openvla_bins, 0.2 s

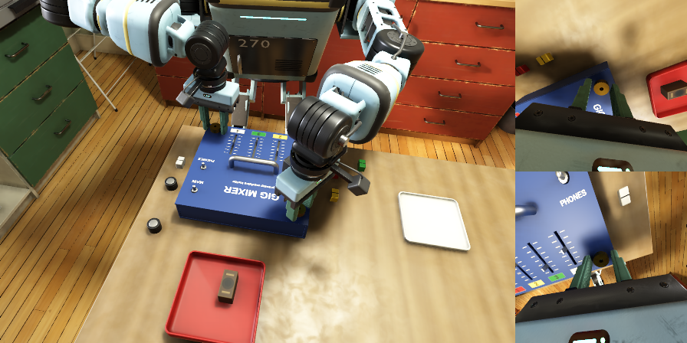R -103 -110 767, -3 64 77, -95 -26 17, 35. L 82 70 614, -3 64 76, -72 51 -46, 35. Base. Camera 1420, 2 -65 -76

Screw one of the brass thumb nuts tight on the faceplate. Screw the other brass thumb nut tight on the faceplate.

128 128 128 131 73 64 81 128 128 128 130 73 63 80 128 128 128
